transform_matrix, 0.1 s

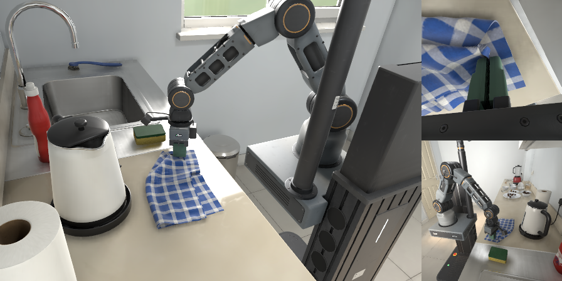R 197 424 18, 0 -1 -100, 90 -43 0, 2. Camera -525 713 557, 74 -40 -54, -44 -90 7
matrix: 0.427 0.904 -0.003 0.197 0.904 -0.427 -0.005 0.424 -0.006 0.000 -1.000 0.018; gripper: 0.002

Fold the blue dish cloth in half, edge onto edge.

matrix: 0.427 0.904 -0.003 0.196 0.904 -0.427 -0.006 0.426 -0.006 0.000 -1.000 0.025; gripper: 0.000
